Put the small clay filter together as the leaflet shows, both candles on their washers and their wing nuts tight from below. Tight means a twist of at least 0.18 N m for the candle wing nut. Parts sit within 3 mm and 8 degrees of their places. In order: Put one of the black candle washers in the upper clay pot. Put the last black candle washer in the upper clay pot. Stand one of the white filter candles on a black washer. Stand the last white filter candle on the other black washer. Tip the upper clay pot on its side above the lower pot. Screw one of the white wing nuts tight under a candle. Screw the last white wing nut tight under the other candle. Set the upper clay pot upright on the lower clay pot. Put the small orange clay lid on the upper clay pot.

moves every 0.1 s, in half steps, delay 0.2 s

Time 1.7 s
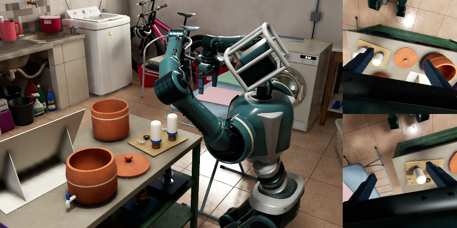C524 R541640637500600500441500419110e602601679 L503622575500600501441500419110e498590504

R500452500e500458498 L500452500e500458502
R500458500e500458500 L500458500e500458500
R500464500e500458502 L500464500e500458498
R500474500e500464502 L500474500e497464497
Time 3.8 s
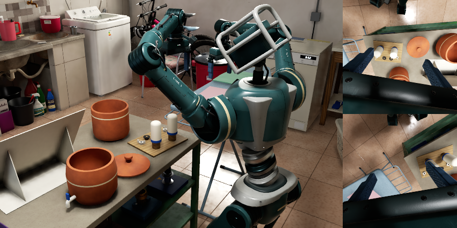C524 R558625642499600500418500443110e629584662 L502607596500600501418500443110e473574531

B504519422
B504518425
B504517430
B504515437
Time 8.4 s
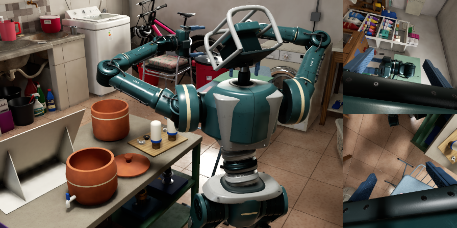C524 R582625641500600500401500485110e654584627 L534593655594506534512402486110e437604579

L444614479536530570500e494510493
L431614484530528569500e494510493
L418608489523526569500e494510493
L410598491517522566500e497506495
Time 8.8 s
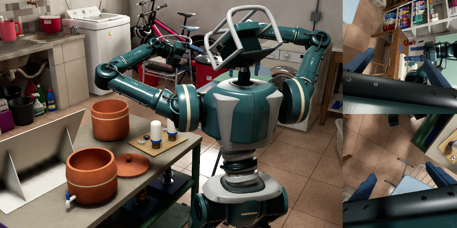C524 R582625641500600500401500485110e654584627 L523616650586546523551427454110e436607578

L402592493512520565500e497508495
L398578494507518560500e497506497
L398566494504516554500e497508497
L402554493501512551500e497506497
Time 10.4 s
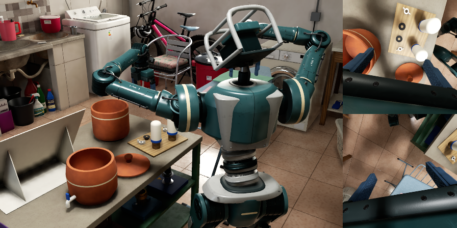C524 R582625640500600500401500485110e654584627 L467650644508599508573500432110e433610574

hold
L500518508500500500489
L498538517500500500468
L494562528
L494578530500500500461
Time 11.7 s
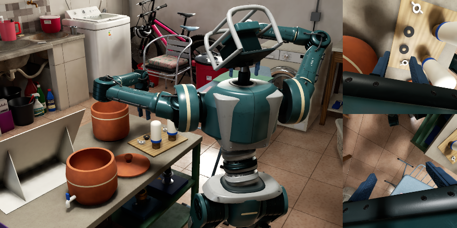C524 R582625641500600500401500485110e654584627 L466687648507600507573500432044e432622577

L501524487
L501508496
hold
hold
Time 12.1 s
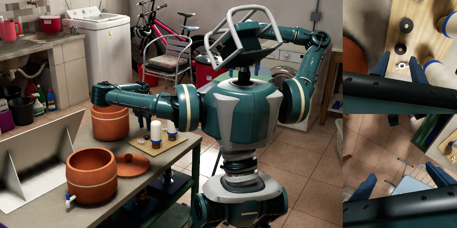C524 R582625641500600500401500485110e654584627 L467695644507599508573500432044e431624575

L521492522
L542486544e518476555
L553494554
L548506549
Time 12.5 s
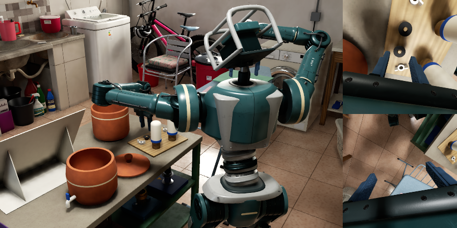C524 R582625640500600500401500485110e654584627 L471694649507599508573500432044e433622581

L531508530
L510502510502500500500
hold
hold
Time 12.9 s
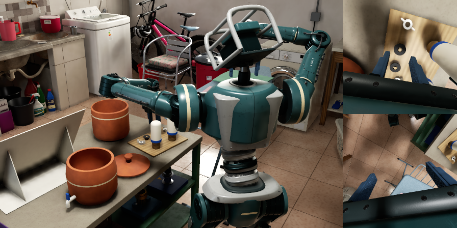C524 R582625641500600500401500485110e654584627 L478695655507599507573500432044e437620590

L479496478
L458494456
L447502446
L450512450
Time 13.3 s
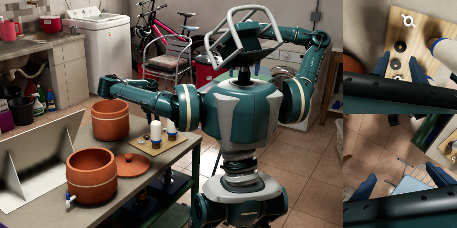C524 R582625641500600500401500485110e654584627 L474694651507599508573501432044e434621584

L471512470
hold
L500500498
hold
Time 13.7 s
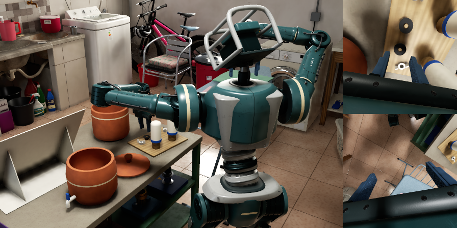C524 R582625640500600500401500485110e654584627 L467696644507599508573501432044e431624575

L503500503
L521498522
L540496542
L551496554
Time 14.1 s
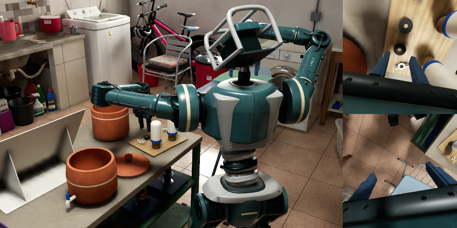C524 R582625640500600500401500485110e654584627 L469696646507599508573501432044e432623577

L548496553500502500500e530484569
L529496530
L510498510500500500500
hold
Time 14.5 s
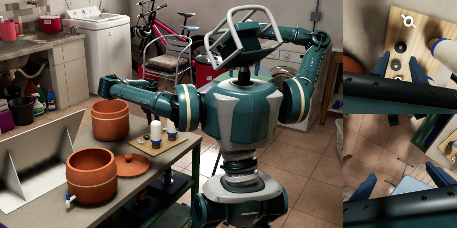C524 R582625641500600500401500485110e654584627 L478695655507599507572500431044e437620590

L500500500
L500502500
L500512500
L500528502
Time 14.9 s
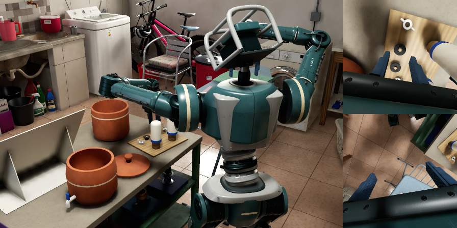C524 R582625641500600500401500485110e654584627 L478695655507599507573500431044e437620590

L503546503
L505554503
L502546502
L502530502
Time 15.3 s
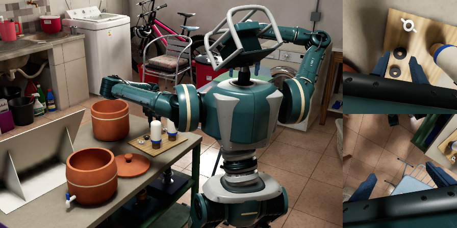C524 R582625641500600500401500485110e654584627 L478702656507599507573500431044e438622592

hold
L500504500
hold
L498500498502498500486
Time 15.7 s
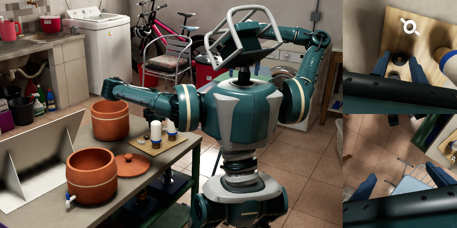C524 R582625641500600500401500485110e654584627 L479707656507599507573500431044e439625594

hold
L500498500500500500500
hold
hold
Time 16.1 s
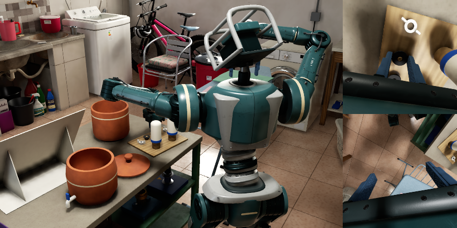C524 R582625640500600500401500485110e654584627 L479707656507599508573500432033e438625593

hold
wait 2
L500488500
L498470500
L492442502500498500500
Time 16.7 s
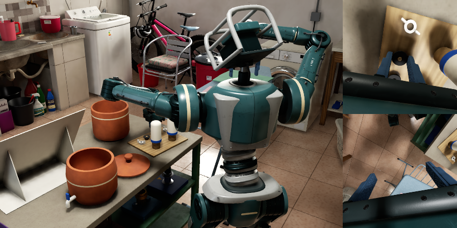C524 R582625641500600500401500485110e654584627 L479706656507599508573500432033e438625593

L482420504500496500500e493468479
L465406508500494500500
L451402511498494500500
L443402512498494498500
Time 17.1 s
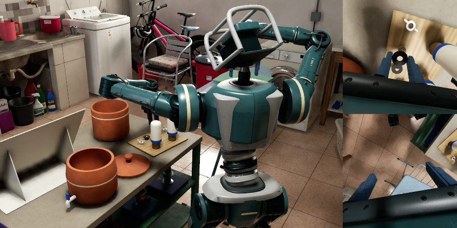C524 R582625641500600500401500485110e654584627 L475691657507599509575501433033e437619589

L439404513500494500500
L430408515500492500500
L422418517500492500500
L410440520500492500500e504482499
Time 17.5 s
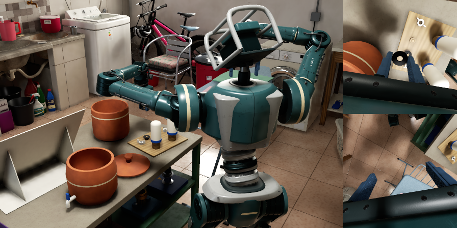C524 R582625640500600500401500485110e654584627 L461670659507599509578500437033e435615584

L398464520500494502500
L392494522498494502500
L396516521500494502500
L416524518500494502500
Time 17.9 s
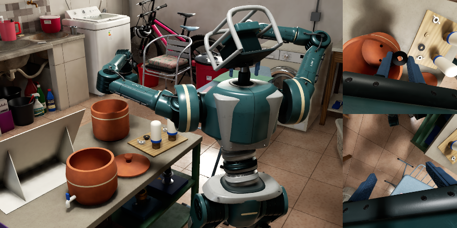C524 R582625640500600500401500485110e654584627 L440662664507599508581499441033e436613585

L439522513500496502500
L467516507
hold
hold
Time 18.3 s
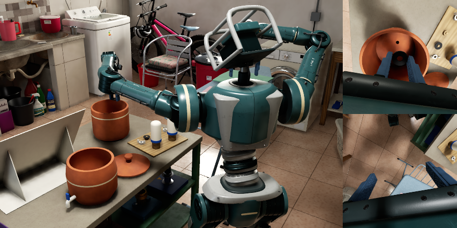C524 R582625641500600500401500485110e654584627 L426666666506599508583499444033e437615589

hold
L501526506500498500500
L504554507
L503574505
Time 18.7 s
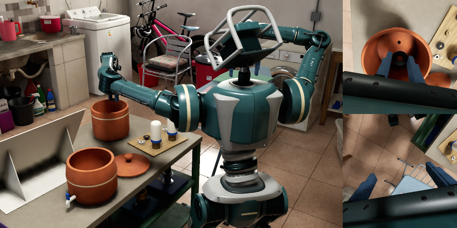C524 R582625640500600500401500485110e654584627 L426667666506599509583500444033e437616589

L500582502e498520502
L500586500
L500584500
L502584500
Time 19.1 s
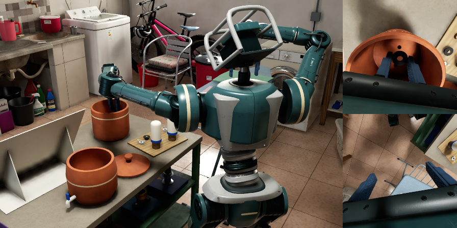C524 R582625640500600500401500485110e654584627 L427685667506599508583500444033e437621590

L500578500502500500500
L500558500
L500534500
L500514500
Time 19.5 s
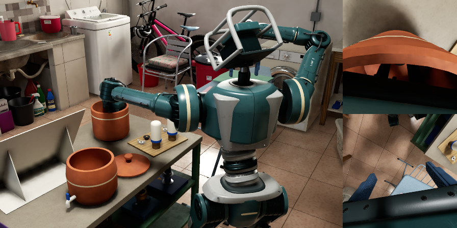C524 R582625641500600500401500485110e654584627 L427701667506599509583500444033e437627592

L500506500500500500510
L500502500500500500507
hold
hold
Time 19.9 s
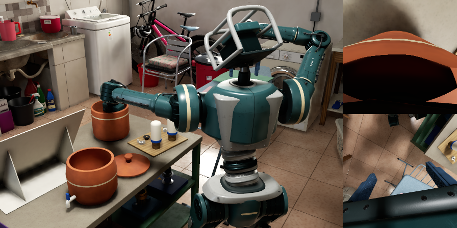C524 R582625640500600500401500485110e654584627 L427703667506599509583500444040e438628592

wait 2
L500474500
L498442500
L498408500
L500388500
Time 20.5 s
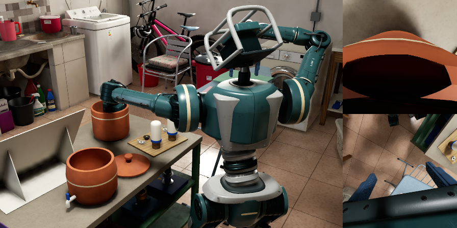C524 R582625641500600500401500485110e654584627 L427701667506599509583500444040e437627592

L502378500e502450491
L507386496498500500500e505454493
L537408482497504503500
L570432464495506503503
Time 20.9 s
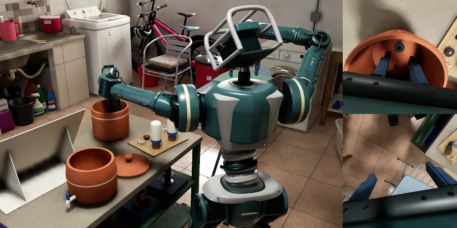C524 R582625640500600500401500485110e654584627 L427679667506599509583500444040e437619589

L592460451493506506500
L601482447493508506500
L605506446493508506500
L599530448493508504500
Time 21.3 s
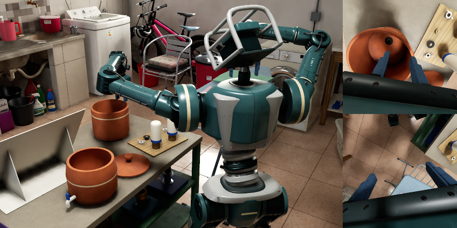C524 R582625640500600500401500485110e654584627 L442663659503600506581501441043e435613582

L584562455493508504500
L568590465492508502500e500514508
L547608473492508502500e501518516
L533612481495508503500e506522525
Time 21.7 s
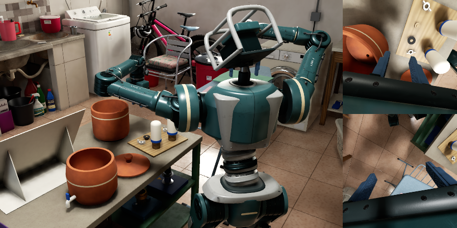C524 R582625640500600500401500485110e654584627 L462671649499600501577502436043e434616581

L522596487495506503500
L515568493496504501500
L505534497
hold
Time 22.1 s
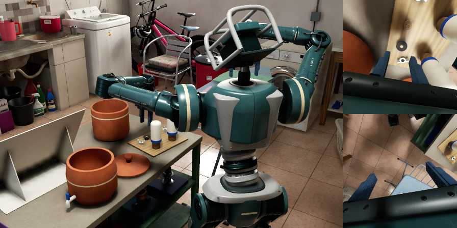C524 R582625641500600500401500485110e654584627 L468693646497600497574500432043e435620586

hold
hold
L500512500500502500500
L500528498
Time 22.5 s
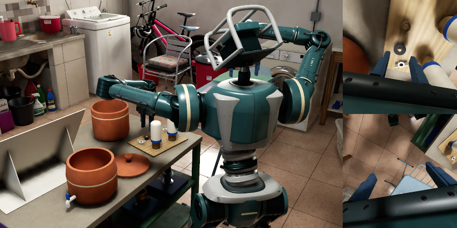C524 R582625640500600500401500485110e654584627 L469695646497600496573500432043e435620586

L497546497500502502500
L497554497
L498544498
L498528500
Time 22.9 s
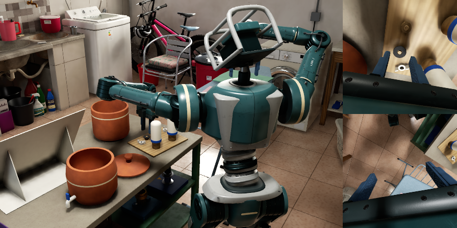C524 R582625640500600500401500485110e654584627 L468701645496600496573500431043e435622587

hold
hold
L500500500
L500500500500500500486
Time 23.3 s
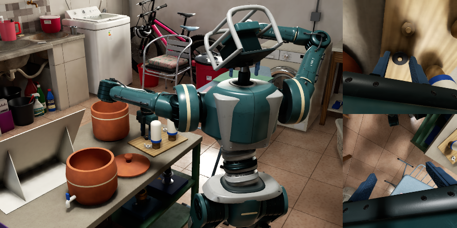C524 R582625641500600500401500485110e654584627 L468707645496600497573501431043e436624588

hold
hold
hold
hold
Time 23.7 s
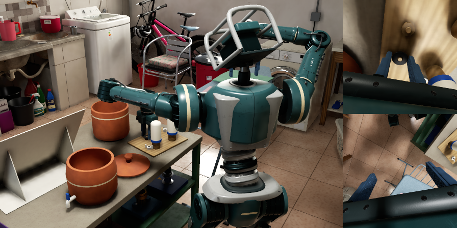C524 R582625641500600500401500485110e654584627 L468707645496600497573501431034e436624588

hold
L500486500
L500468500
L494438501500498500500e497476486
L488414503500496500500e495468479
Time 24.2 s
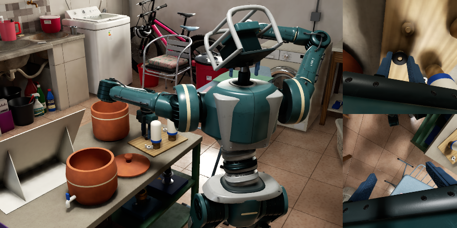C524 R582625641500600500401500485110e654584627 L468704645496600497573501431033e435624587

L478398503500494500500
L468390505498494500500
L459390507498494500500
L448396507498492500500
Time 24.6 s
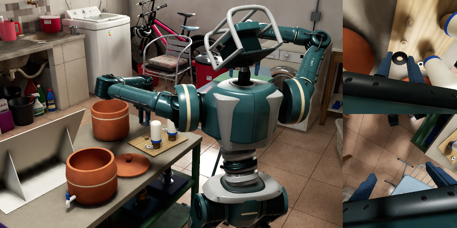C524 R582625640500600500401500485110e654584627 L464683646496600497575501434033e434617581

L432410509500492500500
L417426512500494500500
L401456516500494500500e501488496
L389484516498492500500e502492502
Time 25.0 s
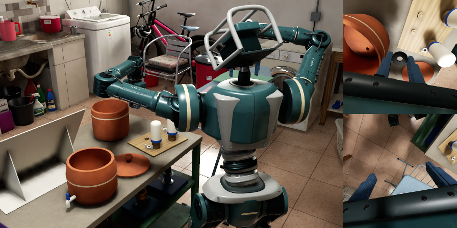C524 R582625640500600500401500485110e654584627 L452666647497600497578500437033e434615578

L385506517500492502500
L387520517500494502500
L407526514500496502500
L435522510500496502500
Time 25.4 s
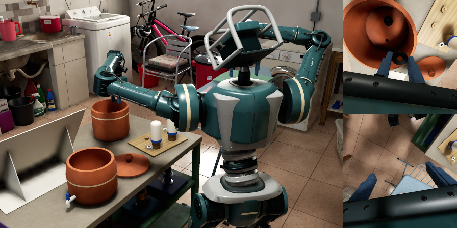C524 R582625640500600500401500485110e654584627 L426663651498600496582499442033e434614580

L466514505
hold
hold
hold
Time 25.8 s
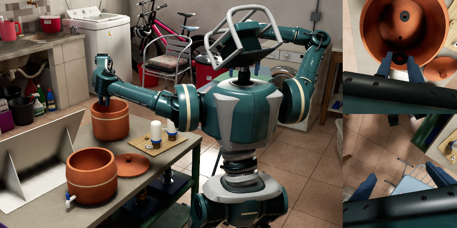C524 R582625641500600500401500485110e654584627 L417666652497600496583500444033e435615582

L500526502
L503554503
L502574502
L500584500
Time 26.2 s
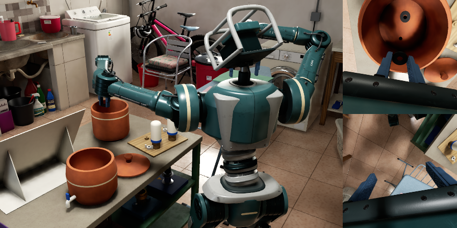C524 R582625640500600500401500485110e654584627 L417672652497600496583500444033e434617582

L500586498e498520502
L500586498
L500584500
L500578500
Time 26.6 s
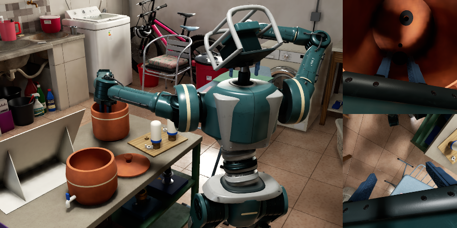C524 R582625640500600500401500485110e654584627 L417690652497600496583500444033e434622583

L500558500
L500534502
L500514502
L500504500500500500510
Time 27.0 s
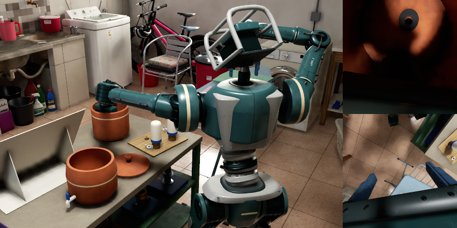C524 R582625641500600500401500485110e654584627 L417702652497600496583500444033e434626585

L500500500500500500507
hold
hold
hold
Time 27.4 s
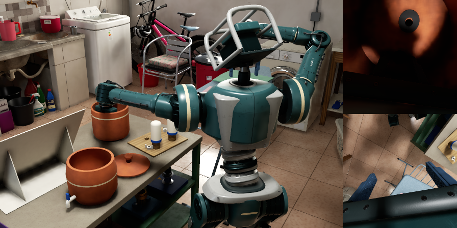C524 R582625640500600500401500485110e654584627 L417703653497600496583500444040e435626586

hold
L500472500
L500440500
L500408500
L500388500
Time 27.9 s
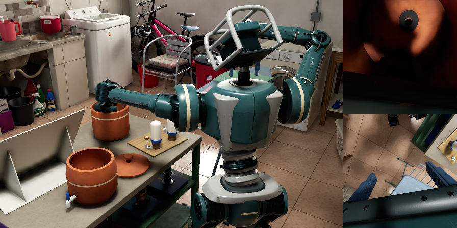C524 R582625641500600500401500485110e654584627 L417697653497600496583500444040e434625584

L500376500e502458491
L507384494500500500509e502460491
L541406481500502500500e496472474
L578436464500506498517e490486453
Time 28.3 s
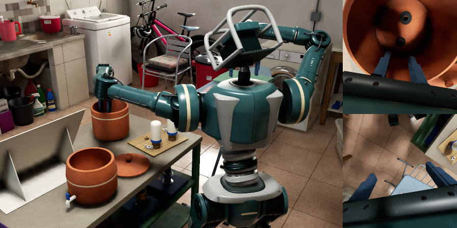C524 R582625641500600500401500485110e654584627 L418672652497600497583501444041e434617581

L598466454500508498500
L608484450500508498509
L613498446502508498500
L613506446502508498504
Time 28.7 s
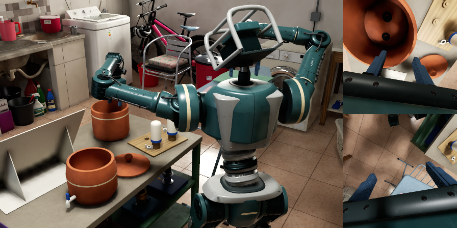C524 R582625640500600500401500485110e654584627 L437663643497600497580501439066e432616572

L613516446501508496500
L612522449499508496500
L610530449499506496500
L608534450501506496500e503496505
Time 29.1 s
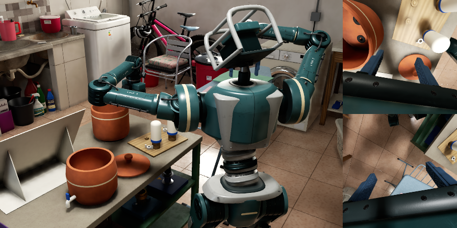C524 R582625640500600500401500485110e654584627 L460665632498600499576501435070e430619566

L587528458501506496500
L565522469
L535514484500502498500
hold
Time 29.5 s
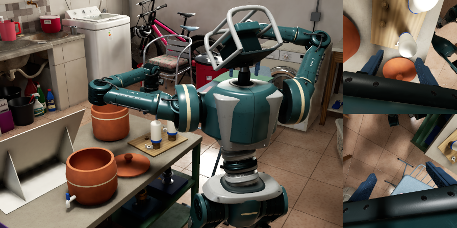C524 R582625640500600500401500485110e654584627 L477670625499600500573501432070e431618567

hold
hold
L505516503
L507536505
L507558503500502498500
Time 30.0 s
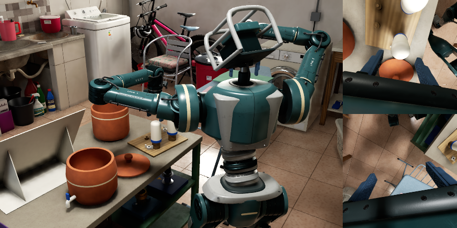C524 R582625640500600500401500485110e654584627 L480671623500600500573500432070e431618569

L504568501
L500560500
L500544500
L500522500
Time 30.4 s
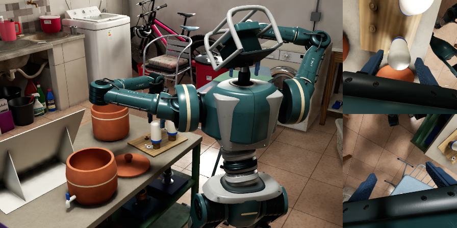C524 R582625641500600500401500485110e654584627 L482682624501600500573499431070e431620570

L500506500
hold
L500500500500500500470
hold
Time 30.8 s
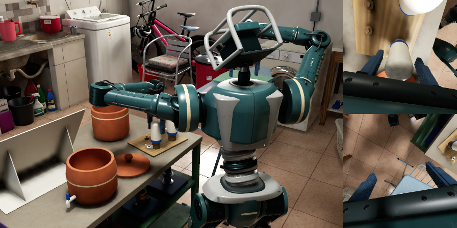C524 R582625640500600500401500485110e654584627 L482688624501600500573500431070e431622571

hold
hold
hold
hold
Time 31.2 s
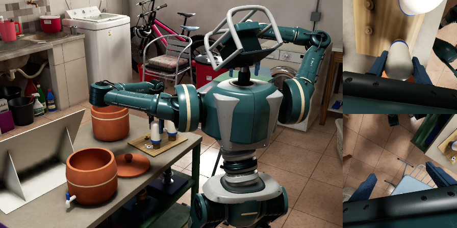C524 R582625641500600500401500485110e654584627 L481688624501600500573500431049e431622571

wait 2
L500486500
L500470500
L500450502e501484496
L495432503500498500500e503478493
